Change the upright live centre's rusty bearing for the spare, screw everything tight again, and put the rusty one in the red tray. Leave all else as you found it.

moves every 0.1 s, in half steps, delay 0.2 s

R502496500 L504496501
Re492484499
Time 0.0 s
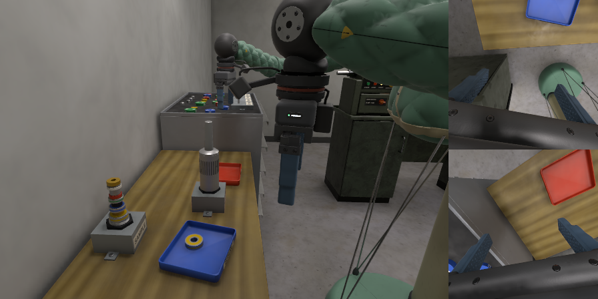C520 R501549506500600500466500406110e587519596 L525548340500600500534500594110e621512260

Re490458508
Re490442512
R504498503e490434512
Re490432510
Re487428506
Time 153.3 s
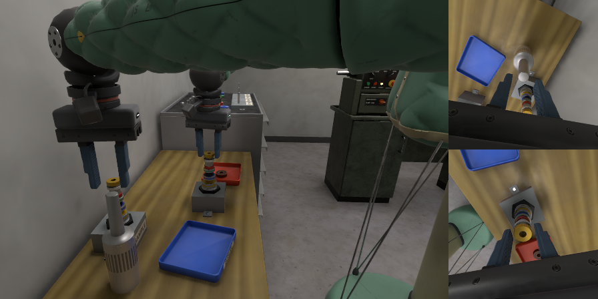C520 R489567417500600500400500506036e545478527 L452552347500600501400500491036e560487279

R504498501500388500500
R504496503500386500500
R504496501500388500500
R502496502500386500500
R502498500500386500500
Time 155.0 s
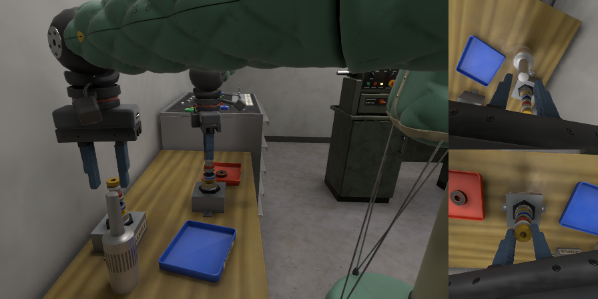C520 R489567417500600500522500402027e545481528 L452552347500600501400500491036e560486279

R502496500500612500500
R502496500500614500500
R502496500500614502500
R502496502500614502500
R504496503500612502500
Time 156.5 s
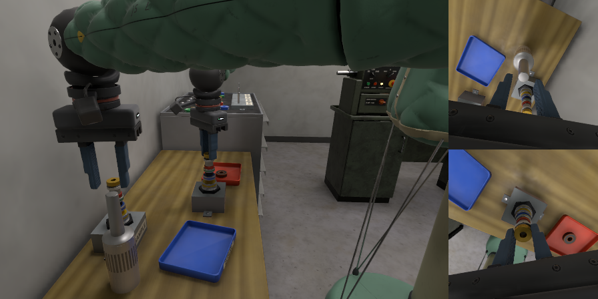C520 R489567417501600499458501591027e545474526 L452552347500600501400500491036e560486279

R502496502502614500500
R502496502504612501500e498492475
R504496503504614501500
R504496503502614500500
R504496503502614498500
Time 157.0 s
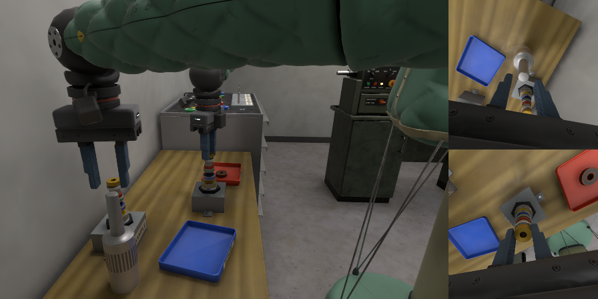C520 R489567417500600499565501576027e545470525 L452553347500600501400500491036e560486279

R504496503502616498500
R504496503502608500500
R504496503500576500500e496496475
R504496503500542500510
R504496503500518500500
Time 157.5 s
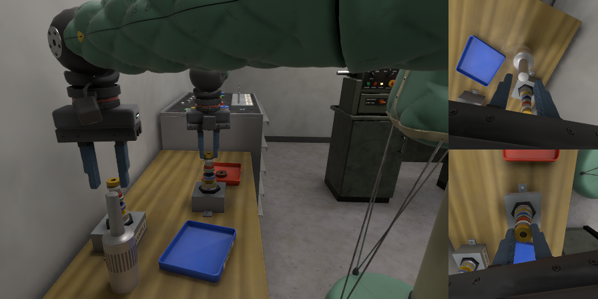C520 R489567417500600500600500496027e545466523 L452552347500600501400500491036e560486279

hold
R502496502500502498500
hold
hold
hold
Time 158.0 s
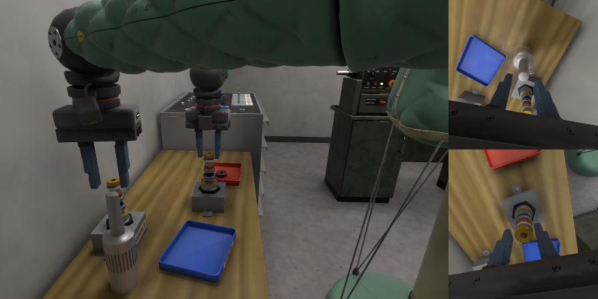C520 R489567418501600500599499483037e545465522 L452552347500600501400500491036e560486279

R504496501
hold
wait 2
R502496502500454502500
R502496500500408502500
R504498501500386500500
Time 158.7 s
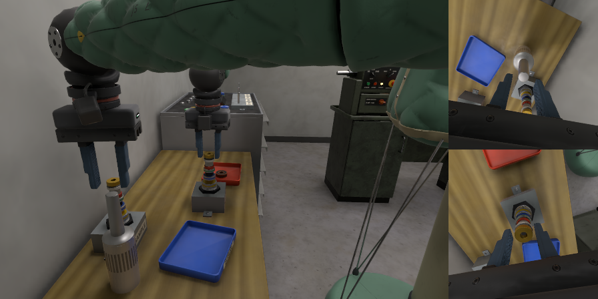C520 R489567417500600500600500495037e545465523 L452552347500600501400500491036e560486279

R504498503500388500500
R504498503500384500500
R504496501500384500500
R504496501500386500500
R502496500500388502500
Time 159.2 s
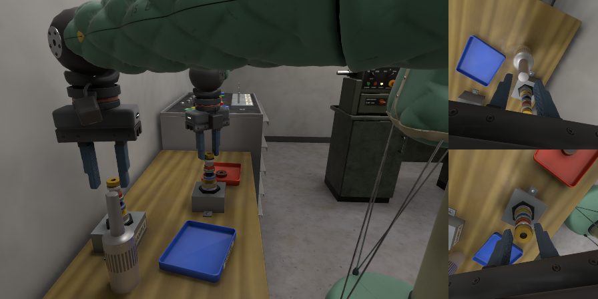C520 R489567418501600500554500584037e545471525 L452552347500600501400500491036e560486279

R502498500500384502500
R504498501500384500500
R504496503500388500500
R502496500500388500500
R502498500500386500500
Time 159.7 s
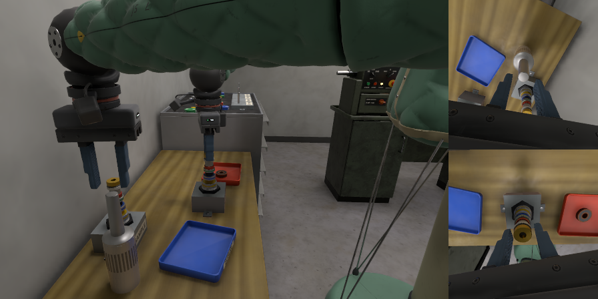C520 R489567417500600500465500594037e545475526 L452552347500600501400500491036e560486279

R504498501500384500500e498518487
R504496503500388500500
R502496502500386500500
R502496502500388500500
R502496502498388500500
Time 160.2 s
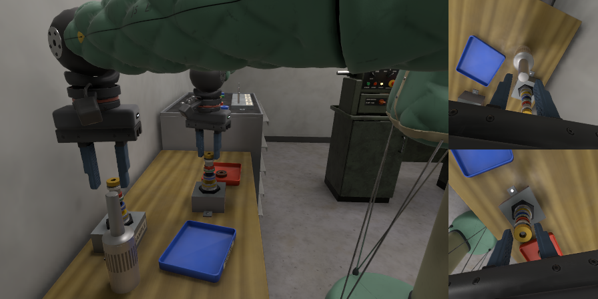C520 R489567417500600500400500506037e545477527 L452552347500600501400500491036e560486279

R504496501498388500500
R504498501500386500500
R504498501500384500500
R502496500500384500500e497512483
R502496502500388500500
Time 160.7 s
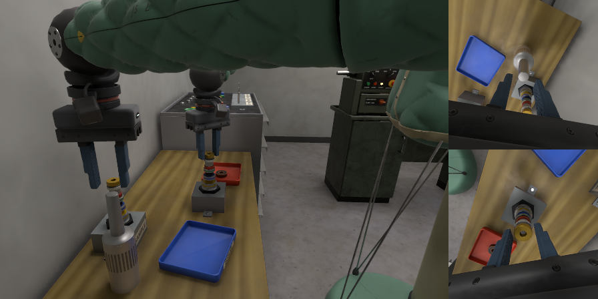C520 R489567417500600500444500417037e545480528 L452552347500600501400500491036e560486279

R504496501500392500500
R504498503500422500500
R502496502500458502463
R502496500500482502500
R504496501500494500500
